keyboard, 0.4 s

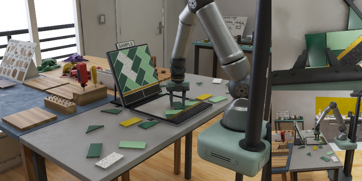R 196 546 1444, 0 100 0, 100 0 4, 50. Base. Camera 581, -1 31 95, 100 3 0

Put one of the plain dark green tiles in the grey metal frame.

> d1 f1 s1 x10
